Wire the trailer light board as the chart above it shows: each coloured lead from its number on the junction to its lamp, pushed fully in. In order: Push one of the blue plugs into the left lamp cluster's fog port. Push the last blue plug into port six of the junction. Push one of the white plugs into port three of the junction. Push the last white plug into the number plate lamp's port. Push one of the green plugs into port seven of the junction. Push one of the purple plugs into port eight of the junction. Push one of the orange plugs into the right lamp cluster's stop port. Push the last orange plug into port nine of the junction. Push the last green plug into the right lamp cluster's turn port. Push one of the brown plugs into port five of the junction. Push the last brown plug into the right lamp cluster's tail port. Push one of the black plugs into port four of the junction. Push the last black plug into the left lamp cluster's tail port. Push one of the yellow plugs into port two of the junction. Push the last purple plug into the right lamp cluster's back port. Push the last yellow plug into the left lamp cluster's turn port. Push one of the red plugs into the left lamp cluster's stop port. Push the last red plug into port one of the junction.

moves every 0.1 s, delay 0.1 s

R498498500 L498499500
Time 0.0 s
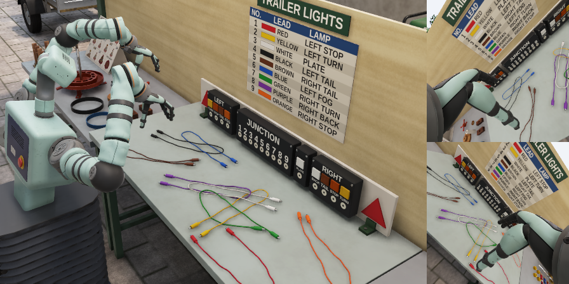C530 R454676594500600500580500559081t513490603i518589604m503590605e426685529 L438667674500600500419500441081t513510603i518411604m503411605e360642705

B501497500
B504490499
B509480497
B513469496
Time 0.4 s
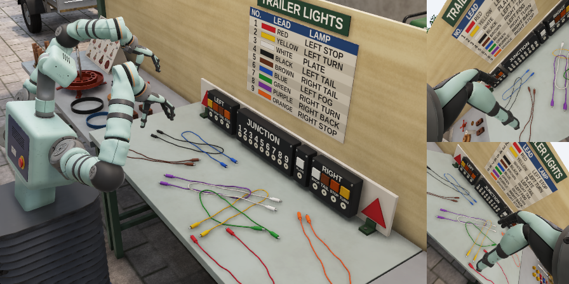C530 R456676593500600500581500559081t513490603i518589604m503590605e427685528 L439667673500600500419500441081t513510603i518411604m503411605e362642703

B516460495
L504499496 B519453494
B522448494
B523443493
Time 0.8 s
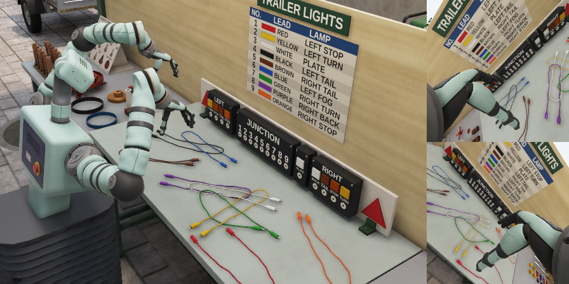C530 R474676580500600500582500558081t513490603i518589604m503590605e441685517 L459667660500600500418500442081t513510603i518411604m503411605e379642693

B524440493
B525440493
B524441493
B523443493
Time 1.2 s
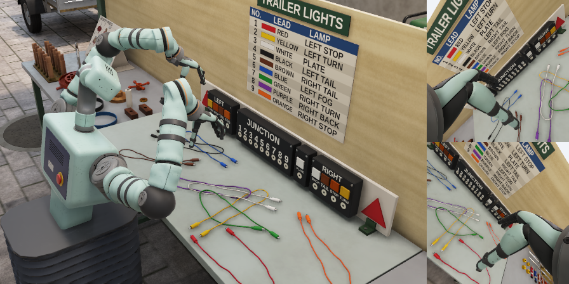C530 R494676564500600500583500556081t513490603i518589604m503590605e463685500 L481667645500600500417500444081t513510603i518411604m503411605e404642678

B521448493
B519455494
B515463495
B512471497
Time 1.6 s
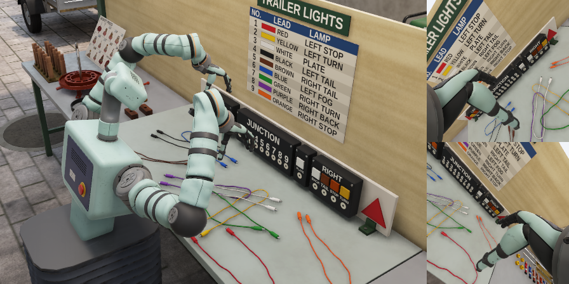C530 R517677545500600500584500555081t513490603i518589604m503590605e482684485 L505667627499600500416500446081t513510603i518411604m503411605e426642664

B508480498
B504491499
hold
hold
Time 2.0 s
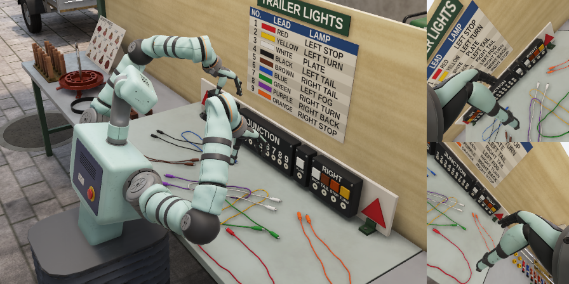C530 R523677540500600500584500554081t513490603i518589604m503590605e489684478 L512668622499600500416500446081t513510603i518411604m503411605e435642658

hold
hold
hold
hold
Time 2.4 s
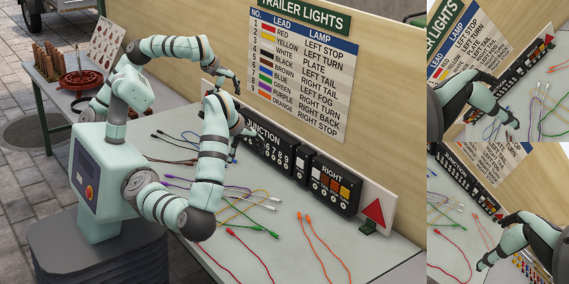C530 R522676541500600500584500554081t513490603i518589604m503590605e489685478 L511667623500600500416500446081t513510603i518411604m503411605e435642658

hold
hold
R498499501 L498500501
R500506501e505509502 L500507501e505508500
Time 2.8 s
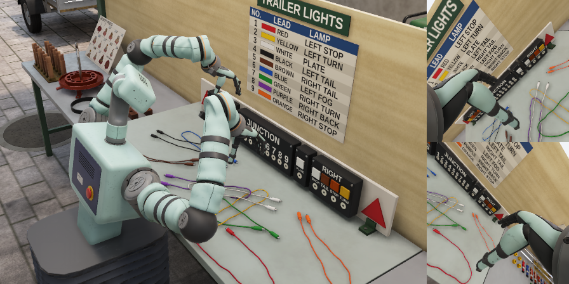C530 R522676541500600500584500554081t513490603i518589604m503590605e489685478 L511667623500600500416500446081t513510603i518411604m503411605e435642658

R501515501500500501500e510521506 L502517502500500501500e506517503
R502522502e512528506 L502524503e507523504
R502525502e506528503 L501526502e506524505
R499523501e499523500 L498522501e504522504
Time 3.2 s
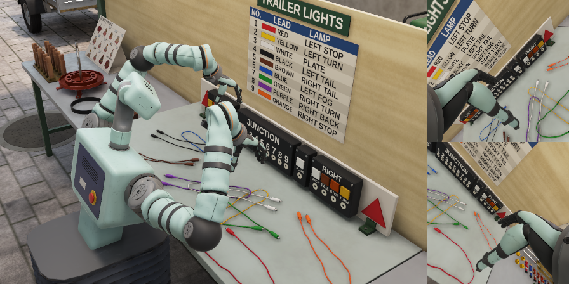C530 R523685542499600500584501554081t513490603i518589604m503590605e492692480 L512677623499600500416499446081t513510603i518411604m503411605e437648659

R496518499e494518498 L496517499e503520502
R494514498e490513498 L494513498e503519500
R494509498e490511500 L494508498e502519498
R495501499500500499500e495506502 L495500498500500499500e500512496
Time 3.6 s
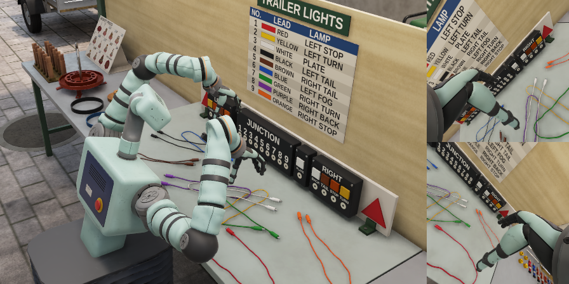C530 R522694541499600500584501554081t513490603i518589604m503590605e490701479 L511685623499600500416499446081t513510603i518411604m503411605e438657661

Re498501501
hold
R497498499
hold
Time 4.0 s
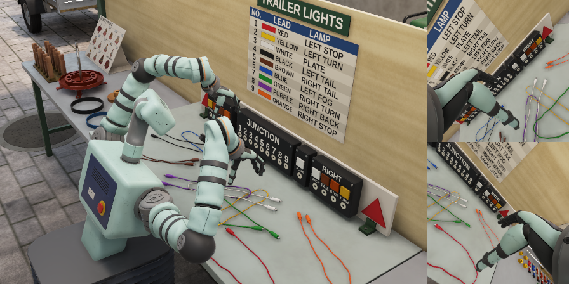C530 R522694541500600500584500554081t513490603i518589604m503590605e488702479 L511685622500600500416500446081t513510603i518411604m503411605e438659660

hold
Li499500500m500506500
Li498500500m500528495
Li496500500m501547477
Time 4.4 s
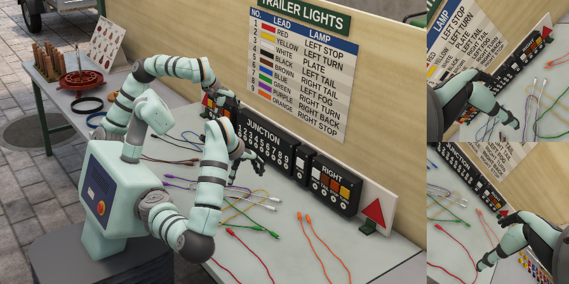C530 R522694541500600500584500554081t513490603i518589604m503590605e488702479 L511685622499600500416500446081t513510603i517411604m503414605e438660660

Li496500500m502544463
Lm503526466
hold
Lm500502493
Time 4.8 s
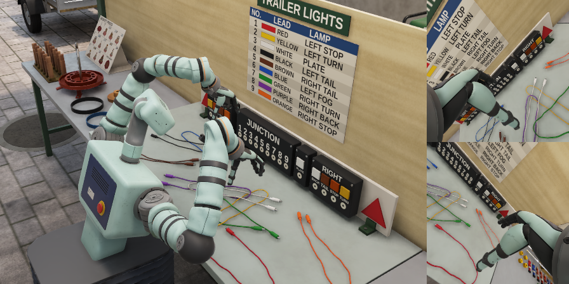C530 R522694541500600500584500554081t513490603i518589604m503590605e487702479 L511685622500600500416500446061t513510603i513412604m505463569e438660660

Lm500501495
Lm500500496
L499498501
L502498503501502498500
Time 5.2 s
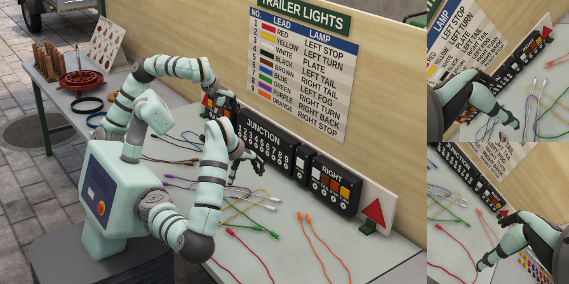C530 R522694541500600500584500554081t513490603i518589604m503590605e488702479 L511685622499600500416500446060t513511603i513412604m505464564e438660660

L507498506502504496500
L511498509503505495500e502503506
L515497511504507493500e501502506
L519495514507510491500e502504510
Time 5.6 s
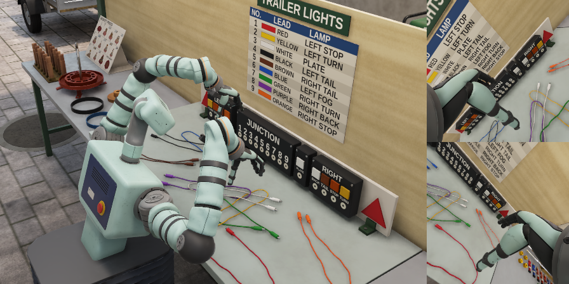C530 R522694541500600500584500554081t513490603i518589604m503590605e488702479 L516684625506600503413507452060t513511603i513412604m505463562e438660662

L522493517509512489500e504506513
L526491519512514487500e504507515
L528490521515516485500e503508517
L528487522519518484500e503509519
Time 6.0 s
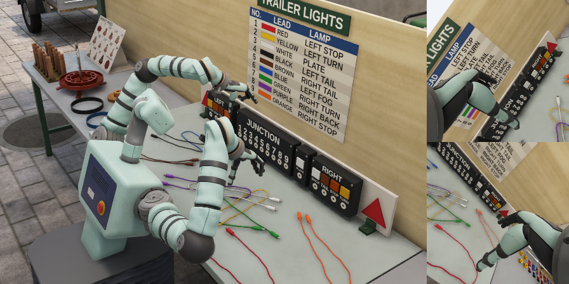C530 R522694541500600500584500554081t513490603i518589604m503590605e487702479 L526682632522597514408525469060t513511603i513412604m505463562e439662667

L528484522524521483500e503511520
L527483521529522482500e502512521
L524482519534523482500e502513522
L520480515540524481500e500513523
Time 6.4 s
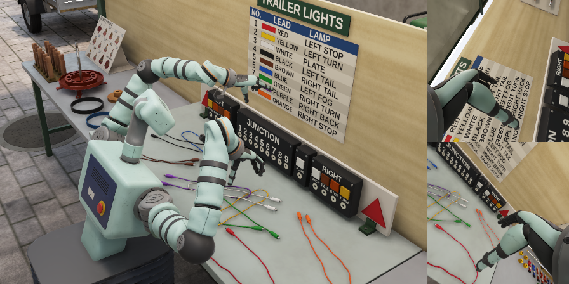C530 R522694541500600500584500554081t513490603i518589604m503590605e488703479 L542674643556574537417553518060t513511603i513412604m505463562e440666675

L515479512546524480500e499513523
L509479511553522480500e497513522
L503478509561519478500e495512521
L497479507568516477500e493511519
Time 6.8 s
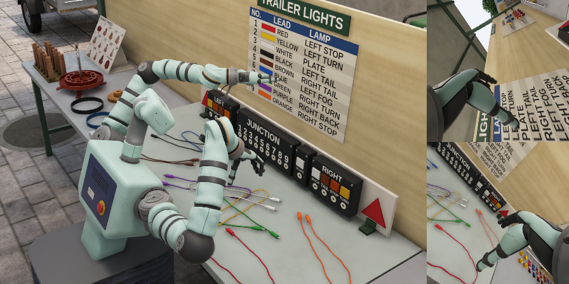C530 R522694541500600500584500554081t513490603i518589604m503590605e487702479 L549665648583527548445541572060t513511603i513412604m505463562e438671685

L491480506574512476500e490508517
L487486506577508475500
L485493506577506475500
L484502507576505476500
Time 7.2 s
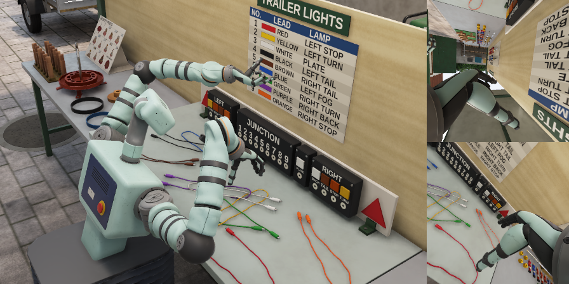C530 R522694541500600500584500554081t513490603i518589604m503590605e487703479 L546655650584446508461451578060t513511603i513412604m505463562e433674692

L484512510575505478500
L485522514573505481500e488504510
L486530519571506485500
L485535525568507489500
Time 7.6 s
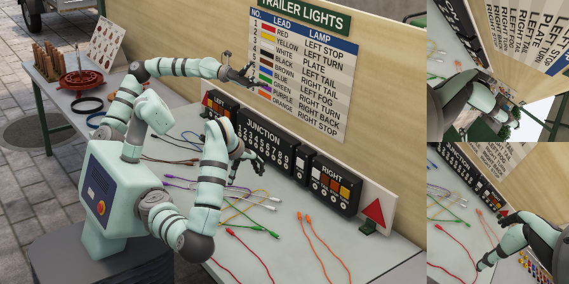C530 R522694541500600500584500554081t513490603i518589604m503590605e487703479 L540661652565448445444418510060t513511603i513412604m505463562e427676698

L485538532563508492500
L485539538559508496500
L484537541554508500500
L483534543548508503500e493504506
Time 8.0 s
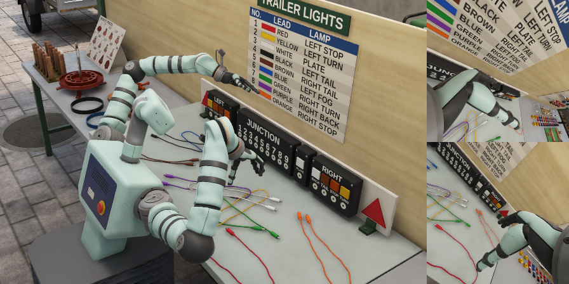C530 R522694541500600500584500554081t513490603i518589604m503590605e487703479 L533680665553513416431450448060t513511603i513412604m505463562e421677702

L483529542542507505500e494505506
L483524541537506506500e495503504
L484519537531506507500e496503503
L485515531525505507500e498502503
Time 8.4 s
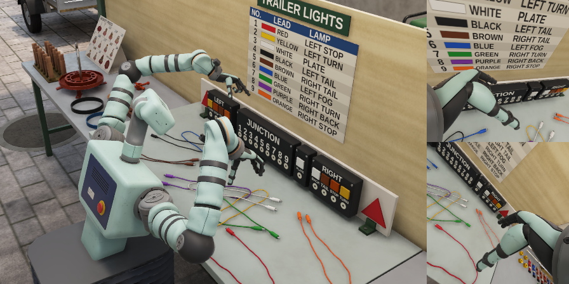C530 R522694541500600500584500554081t513490603i518589604m503590605e487703479 L526696685542566438426486435060t513511603i513412604m505463562e417679704

L487511525519503506500e498502502
L490507518514502505500e500501501
L493504511509502504500
L497500505
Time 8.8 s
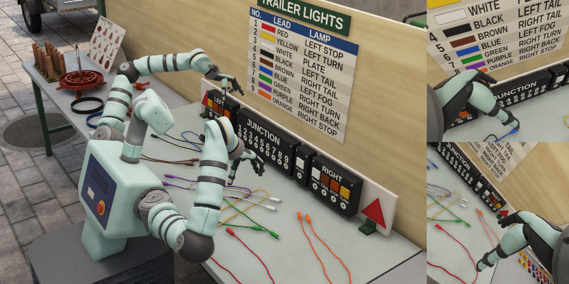C530 R522694541500600500584500554081t513490603i518589604m503590605e487703479 L520703698531586461422499437060t513511603i513412604m505463562e415680706

L498499501501500500500
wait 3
L499499500
hold
L498498500
hold
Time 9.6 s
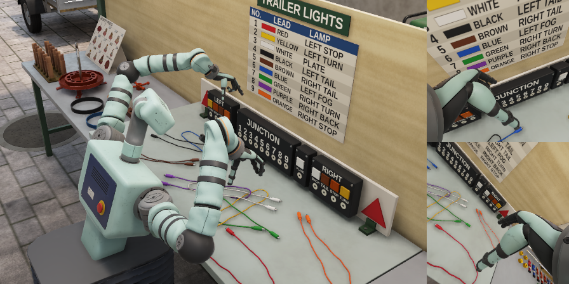C530 R522694541500600500584500554081t513490603i518589604m503590605e487703479 L520703699530587462422500437060t513511603i513412604m505463562e415680706

L498498499
hold
hold
L498506501t500497501i500503501
L498516501t500492501i500508498
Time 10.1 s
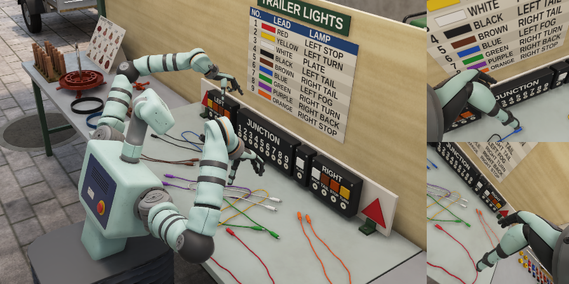C530 R522694541500600500584500554081t513490603i518589604m503590605e487703479 L520703699530587462422500437060t513511603i513412604m505463562e414679706

L497530502t500489497i500512493
L496542503t500488493i500512489
L496549503t500489488i500510488
L496551503t500490488i500510492
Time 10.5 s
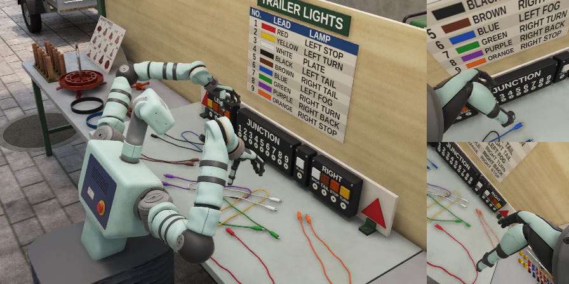C530 R522694541500600500584500554081t513490603i518589604m503590605e487703479 L519719700531588462422500437039t513497600i513427597m505463562e413684709

L496552503t501489492i500503496e502513507
L496552503t500496496i500503499
L496552503t500498499i500503500
R499498500 L496551503t499499500i500502500
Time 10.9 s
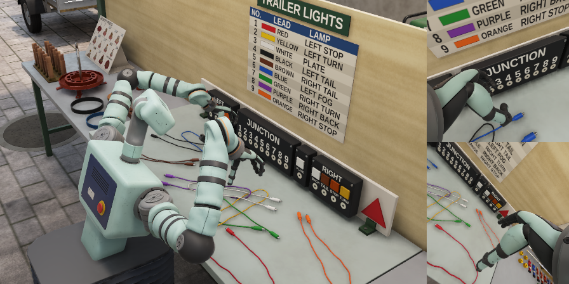C530 R522694541500600500584500554081t513490603i518589604m503590605e487703479 L518743701530587462422500437026t514487591i513434591m505463562e413690713

L497549501t500494499i501506499m500500498
L499546499t500498500i500501500m499500500
L502538495t501496499i501506499m500500499
L505528492t501501500i500498500m500500501
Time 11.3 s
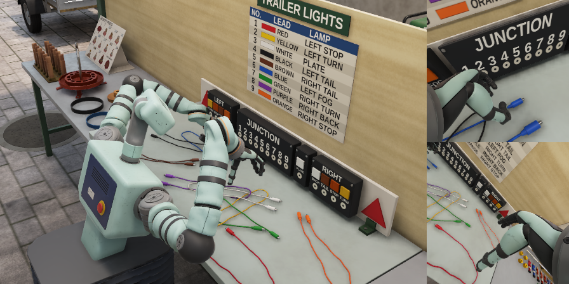C530 R522694541500600500584500554081t513490603i518589604m503590605e487703479 L518765701530587462422500437021t513484590i514438591m505463562e417698716

L504518493t500501500
L502510496
L500503498
hold
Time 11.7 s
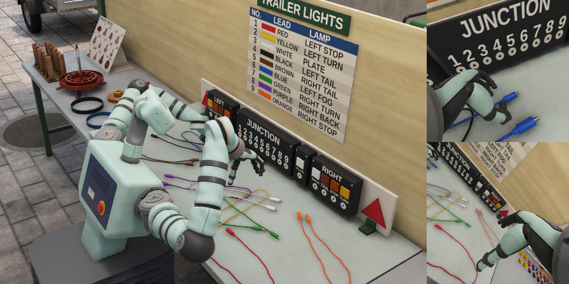C530 R522694541500600500584500554081t513490603i518589604m503590605e487703479 L519772699530587462422500437022t513485590i514437591m505463562e421703717

hold
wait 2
L501504497t500496500i500504500
L503510493
L503512493i500504500
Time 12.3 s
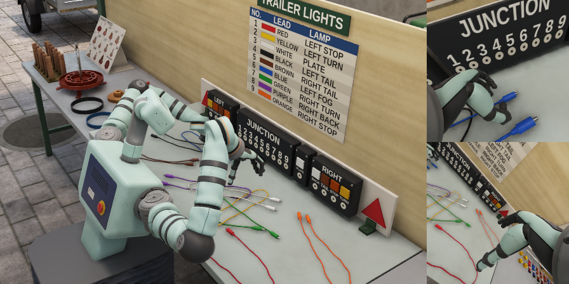C530 R522694541500600500584500554081t513490603i518589604m503590605e487703479 L520773698530587462422500437022t513484590i514437591m505463562e422704717

L502511495t501497500i501504500e509506499
L501508497
L500504499t501498500
Lt500500499i500501500
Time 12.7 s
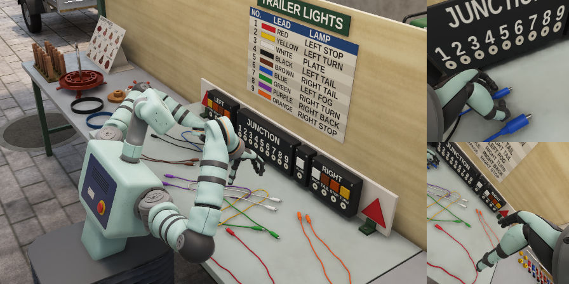C530 R522694541500600500584500554081t513490603i518589604m503590605e487702479 L521778696530588462422500437015t514480590i514442591m505463562e425707716

Lt500496499i500505499m500500498
Lt500501500i499500500m500500501
Lt500497499i500504499m500500499
Lt500501501i500498501m500500501
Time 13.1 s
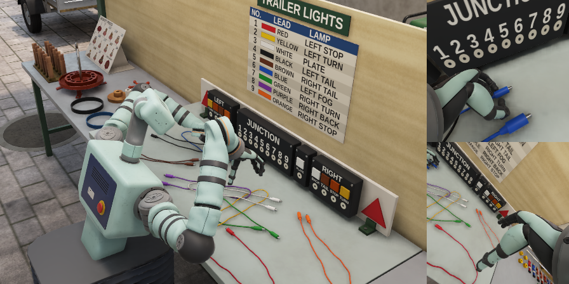C530 R522694541500600500584500554081t513490603i518589604m503590605e487703479 L521779696530587462422500437011t514478590i515445590m505464561e426708717

hold
Lt500501501
L499499499
L499500499
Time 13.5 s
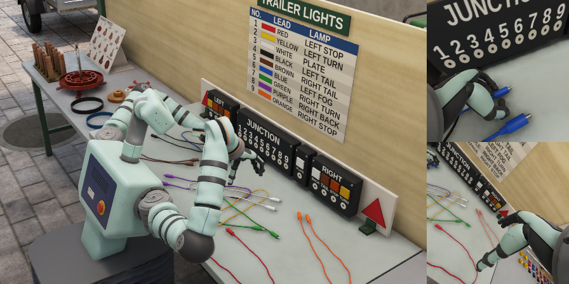C530 R522694541500600500584500554081t513490603i518589604m503590605e487703479 L521779696530587462422500437012t514478590i515444591m505464562e426708717

L498500500
L498500500
hold
hold
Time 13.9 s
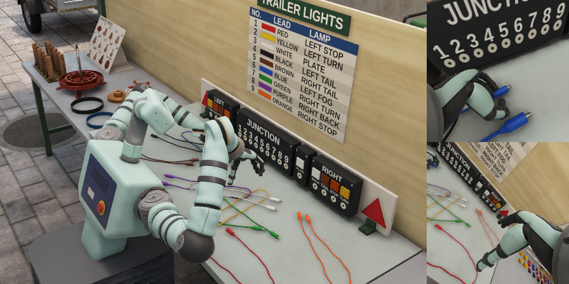C530 R522694541500600500584500554081t513490603i518589604m503590605e487703479 L521780696530588462422500437012t514478590i515443591m505464562e426708717

L499500500
L499501500
hold
hold
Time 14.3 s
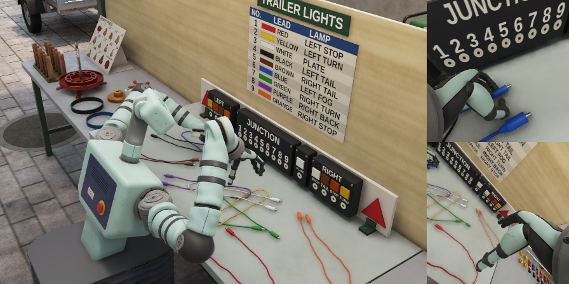C530 R522694541500600500584500554081t513490603i518589604m503590605e487702479 L521780696530587462422500437012t515478590i515443591m505464562e426708717

Lt500498500i500503500
Lt500495500i500505500
hold
Li501505500
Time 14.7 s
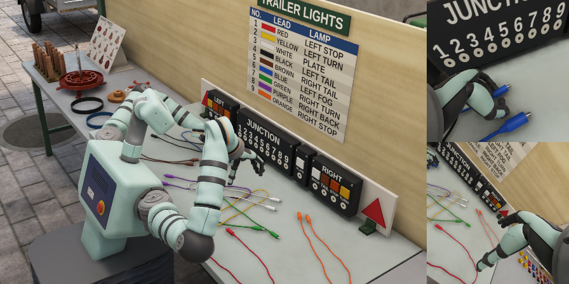C530 R522694541500600500584500554081t513490603i518589604m503590605e487703479 L521780696530587462422500437010t515477590i515445591m505464562e426708717

Li500499500
Lt500498500
hold
Lt500498500
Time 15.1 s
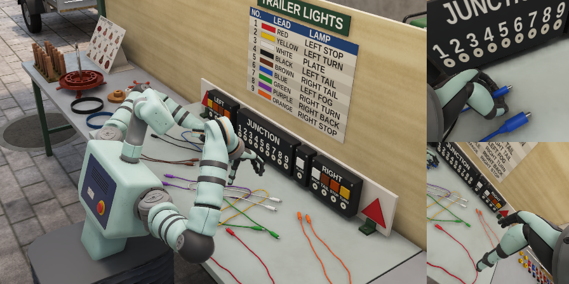C530 R522694541500600500584500554081t513490603i518589604m503590605e487703479 L521780696530588462422500437005t515473590i515447591m505464562e426708717

Lt500498500
Lt500497500
hold
Lt499499499i500502499
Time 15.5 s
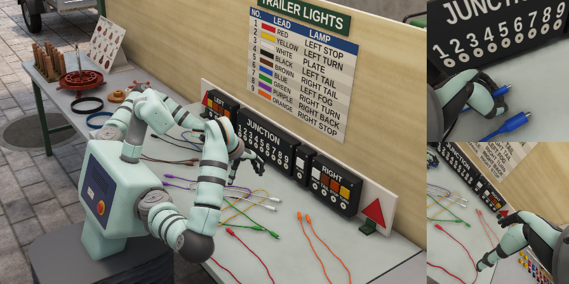C530 R522694541500600500584500554081t513490603i518589604m503590605e487703479 L521780696530588462422500437004t515472590i515446591m505464562e426708717

Lt500493496i501509496m500500498
Lt501486492i503515492m500500497
Lt502484490i503515491
Lt502486492i503513493m500500497
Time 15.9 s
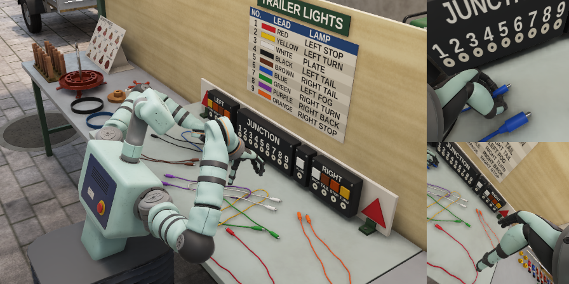C530 R522694541500600500584500554081t513490603i518589604m503590605e487703479 L521780696530588462422500437000t515469589i515450590m505464559e426708717

Lt501490495i502510496
Lm500500497
L499499500t500492497i501508497
Lt500494497i500507497m500500497
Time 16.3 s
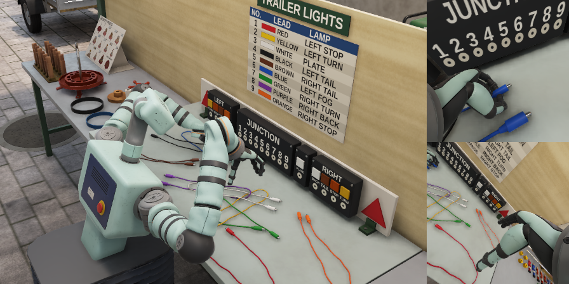C530 R522694541500600500584500554081t513490603i518589604m503590605e487703479 L521780696530588462422500437000t516469589i516449590m505463557e426708717

L499498500i500506497
L499495500500499500500t501492496i502508496m500500498
L499489500499497500500t501493497i501507497m500499498
L498478501499493500500t501494497i501506497
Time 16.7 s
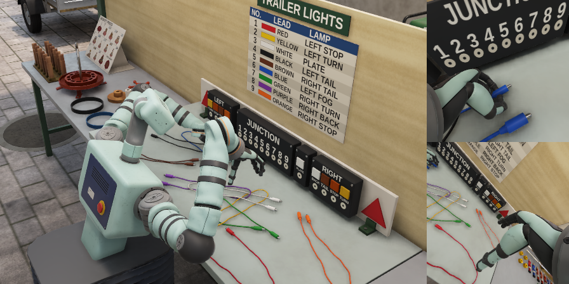C530 R522694541500600500584500554081t513490603i518589604m503590605e487703479 L521780696530588463422500437001t515470589i515449590m505463554e426708717

L496469503499490501500
L493464508498486501500
L490462513498483500500
L487464518498482500500t500493497i501507497
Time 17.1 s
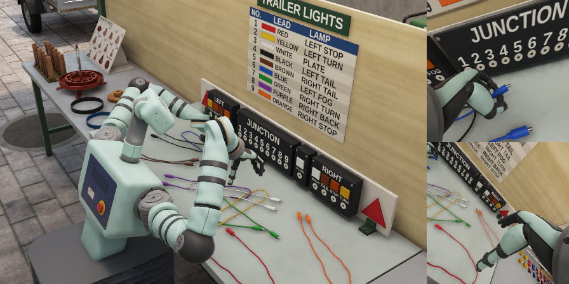C530 R522694541500600500584500554081t513490603i518589604m503590605e487702479 L520765699537587466436498423001t515470589i515449590m505462553e422701716

L486469521498482501500t501491496i502509496
L486476521498482501500t501489494i502510495e491487496
L486483521498481500500t502487493i503512494
L487489521498481500500t502486492i502513492
